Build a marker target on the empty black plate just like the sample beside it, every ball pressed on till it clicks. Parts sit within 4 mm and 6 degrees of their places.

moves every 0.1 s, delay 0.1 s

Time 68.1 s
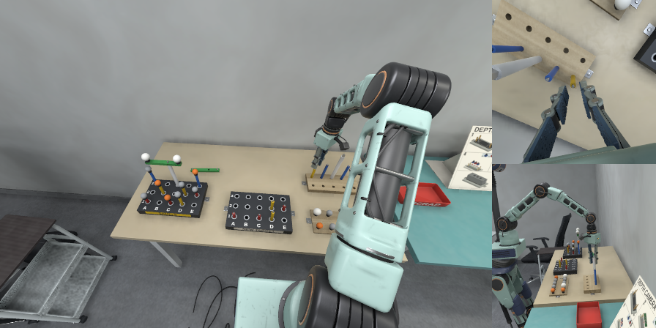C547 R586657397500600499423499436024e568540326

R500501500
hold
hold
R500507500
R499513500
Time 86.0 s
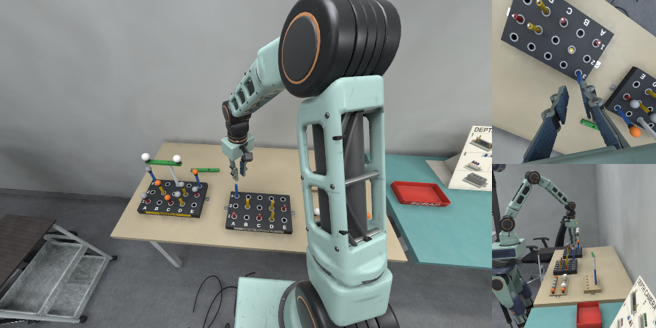C547 R498641370500600500423500436024e526517309

R546490511
R551495512500500500504
R553497512
R553496512
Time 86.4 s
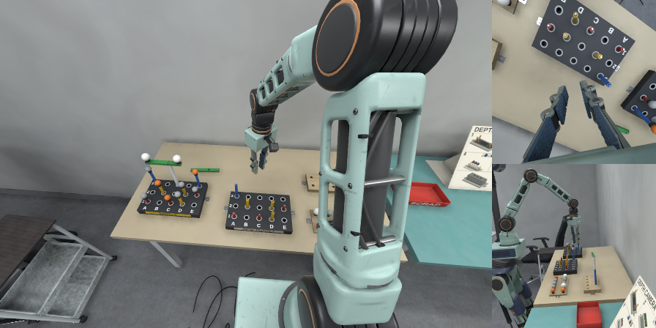C547 R519637375499600500423500436028e535515306

R553497512
R554497512
R553497513
R553497513
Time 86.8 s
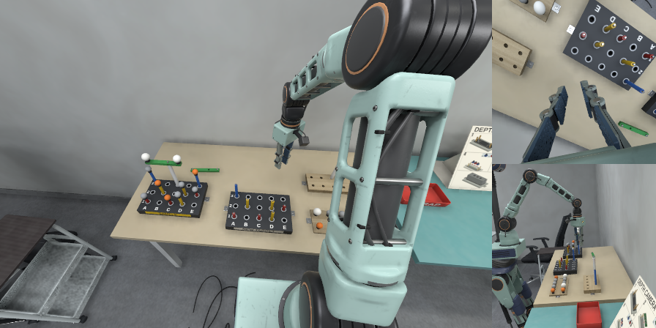C547 R542635380499600500423499436028e544516307

R554497512
R553497512
R552496512
R553497512
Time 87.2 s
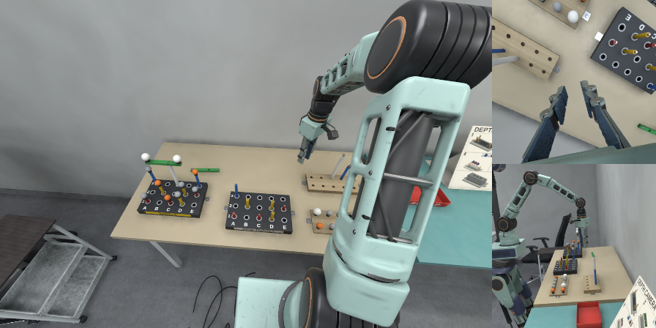C547 R566634385499600500423499436028e554519310

R553497512
R553497513
R553497513
R550498512
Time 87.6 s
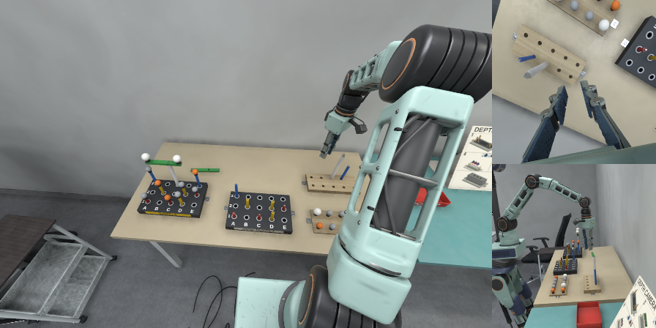C547 R589632390499600500423499436028e564525314

R545500510
R535502508
R524503506
R515504504
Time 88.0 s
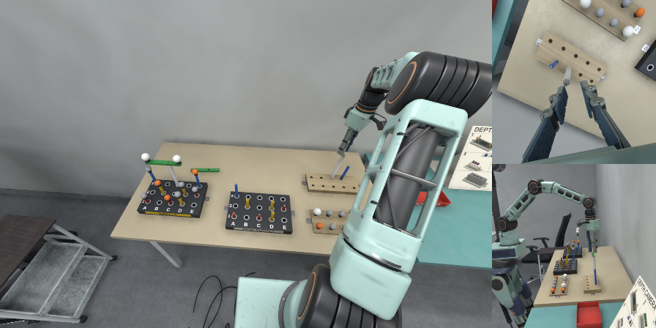C547 R607632394499600500423499436028e573534319

R507504501
R502503500
hold
hold
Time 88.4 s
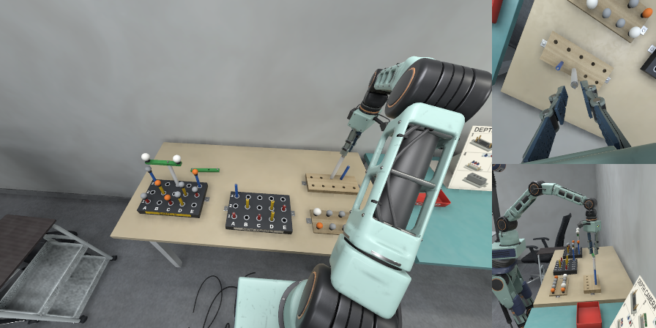C547 R610634395500600500423500436028e575537320

hold
R499506500
R499512500
R499520500
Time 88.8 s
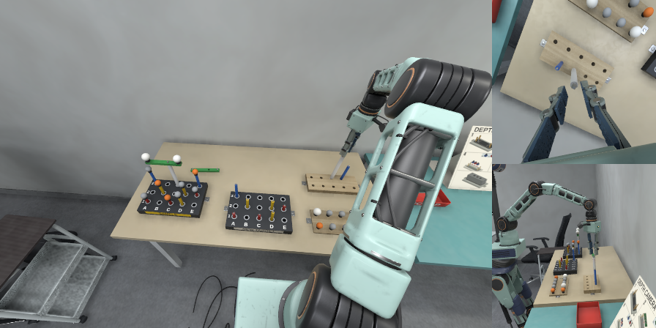C547 R610635395500600500423500436028e575537320

R499524500
R500526500
R500524500
R500518500
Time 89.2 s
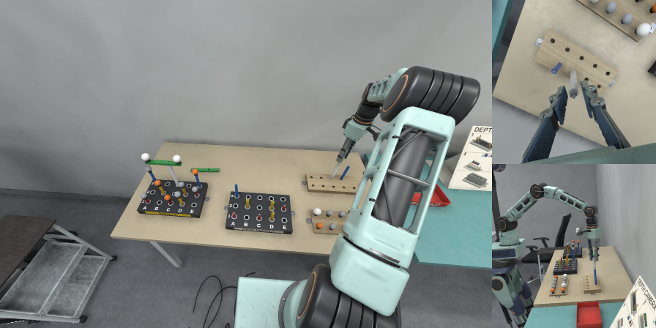C547 R610646395500600500423500436028e576540322

R500511500
hold
hold
hold
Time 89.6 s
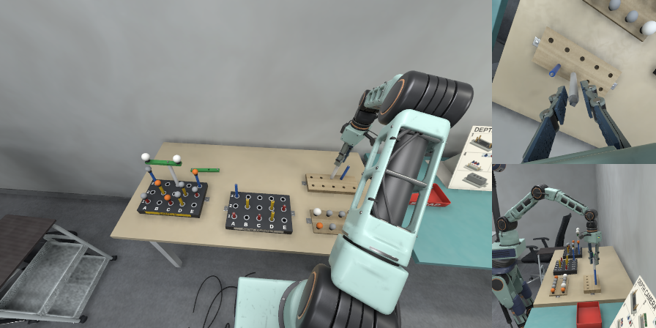C547 R610650395500600500423500436028e576542323

R500500500500500500471
hold
hold
hold
hold
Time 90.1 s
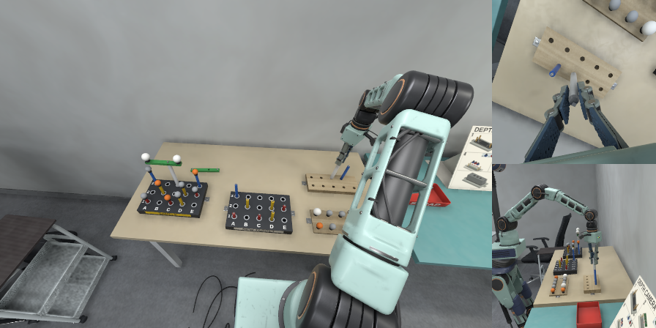C547 R610650395500600500423500436015e576542323

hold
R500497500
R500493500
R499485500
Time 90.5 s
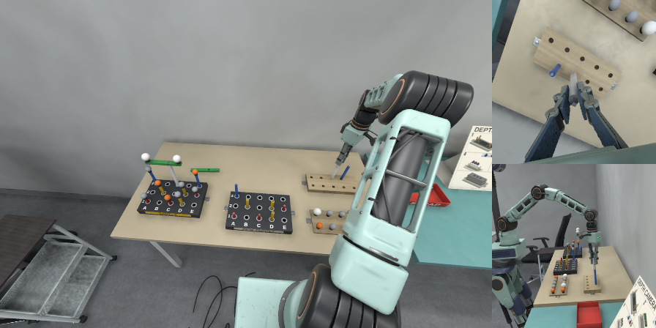C547 R610650395500600500423500436014e576542323

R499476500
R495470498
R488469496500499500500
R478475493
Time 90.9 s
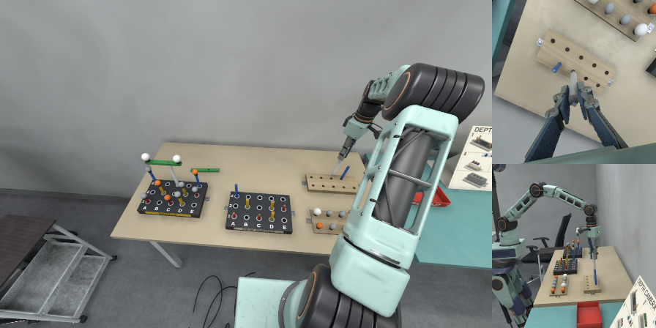C547 R609640395500600500423500436016e575538321

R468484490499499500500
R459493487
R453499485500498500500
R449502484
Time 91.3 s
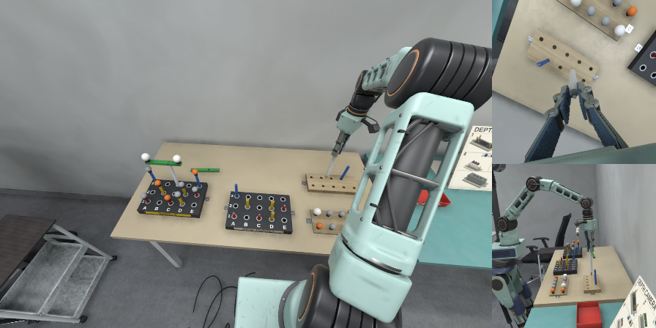C547 R596633391500600500424500435015e567528315

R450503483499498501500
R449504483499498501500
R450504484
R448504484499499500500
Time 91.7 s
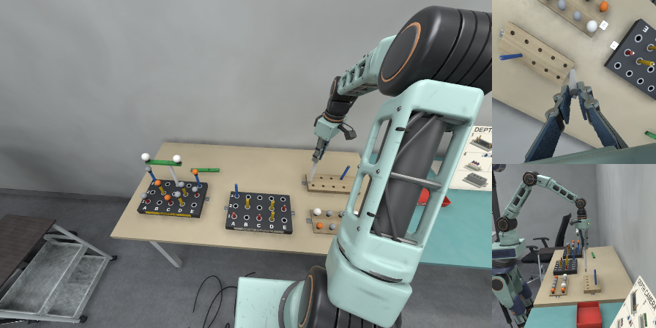C547 R574634384500600500426501432014e558520310

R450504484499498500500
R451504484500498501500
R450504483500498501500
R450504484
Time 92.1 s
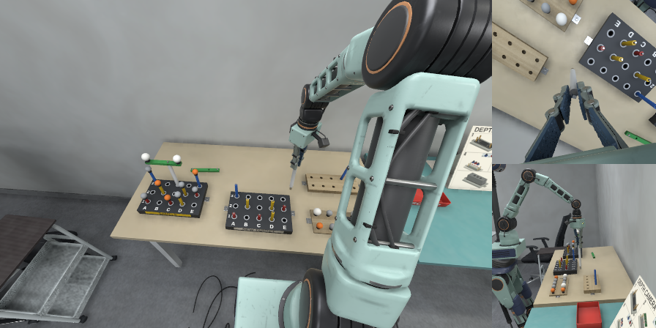C547 R551636377500600500428500431014e549515305

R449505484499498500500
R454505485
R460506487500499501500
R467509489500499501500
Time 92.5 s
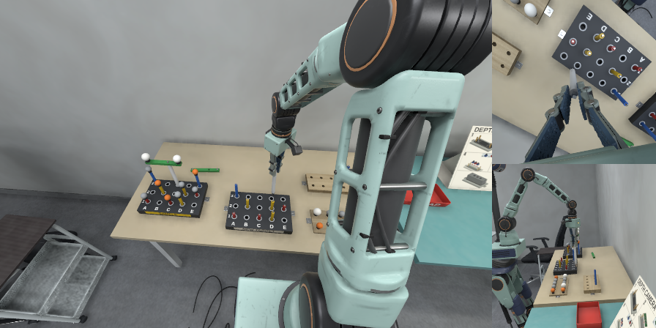C547 R530638370501600500430501429014e540513303

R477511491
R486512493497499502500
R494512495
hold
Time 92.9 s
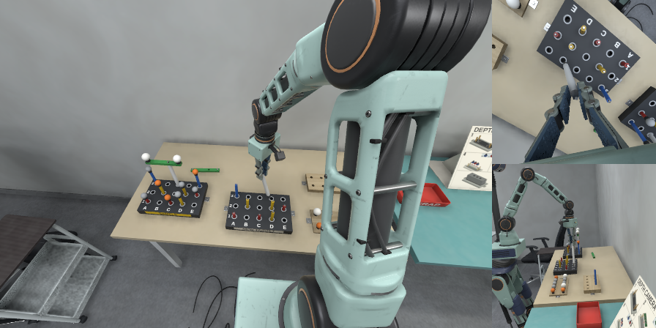C547 R519640368502600503431504428016e536512303

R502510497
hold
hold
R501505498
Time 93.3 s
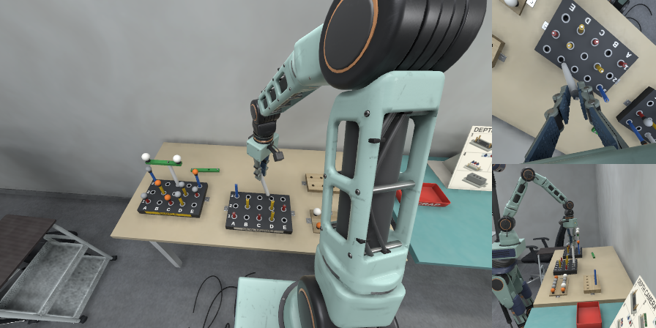C547 R518640368502600503431503427016e535513303

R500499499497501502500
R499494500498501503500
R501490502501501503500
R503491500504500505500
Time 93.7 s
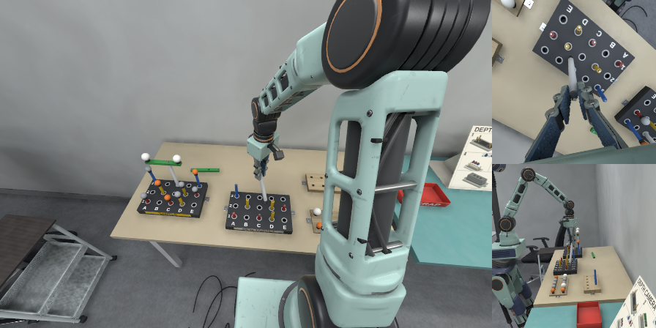C547 R518639367500600501431501428015e536512302

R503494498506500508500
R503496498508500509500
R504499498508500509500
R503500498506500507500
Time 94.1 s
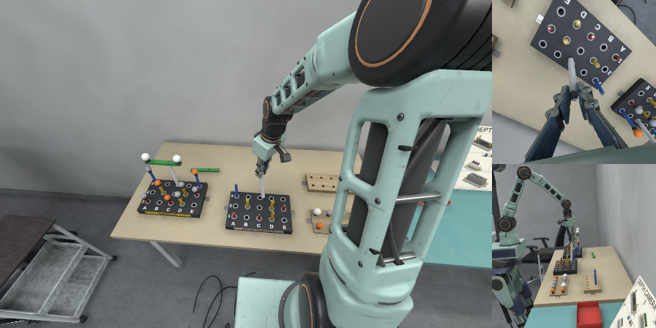C547 R518636367490599510431500428014e541509296

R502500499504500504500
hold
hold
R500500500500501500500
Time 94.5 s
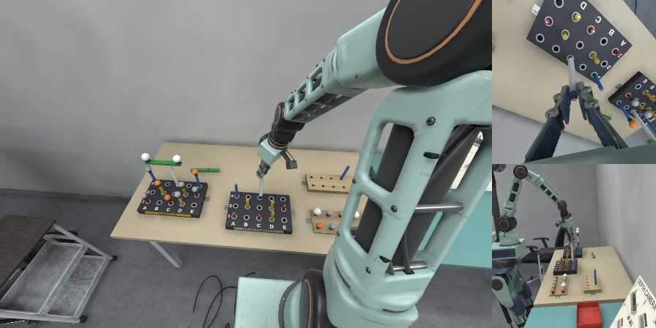C547 R519636366483597517431500428014e544508292

R500501500501507501500
R501503499503513502500
R500503499504515502500
R500503499503514501500
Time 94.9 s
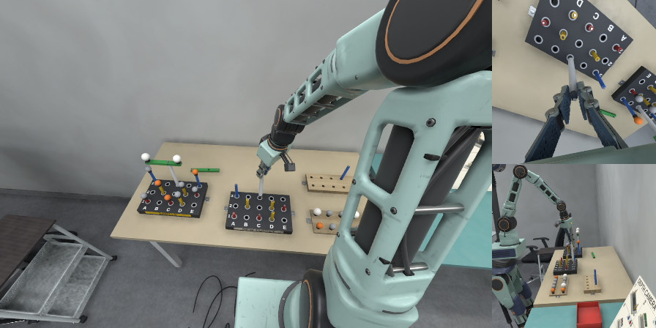C547 R520637366483596520424500435014e543507291

R500504500501509500500
R500505501
R501506500
R500505500
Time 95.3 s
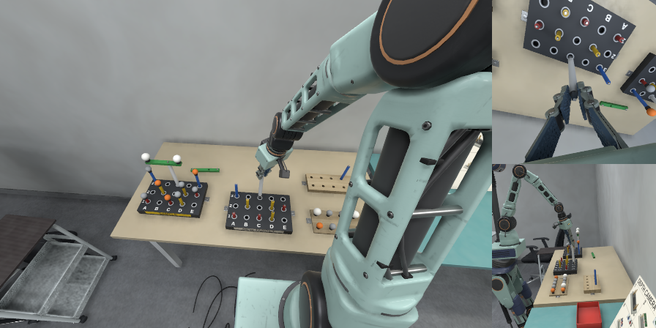C547 R520639366485596525416501446014e541507291

R500506500
R500506500
R500505500
R500505500
